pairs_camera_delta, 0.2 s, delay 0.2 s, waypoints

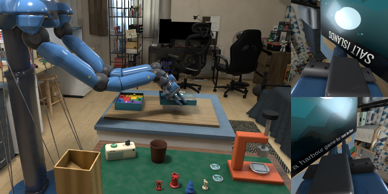R 216 31 1411, 69 69 23, 72 -65 -22, 18. L 218 -31 1603, 69 69 23, -72 65 24, 3. Base. Camera 592, 2 -94 -33

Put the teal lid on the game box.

R: position x=+0 y=-2 z=+4 rotation rx=+0.4 ry=+0.2 rz=+0.0 grip=-1 | L: position x=+0 y=+1 z=-4 rotation rx=-0.3 ry=+0.0 rz=+0.0 grip=+3 | base forward=-1 left=-3 turn_left=+0.5
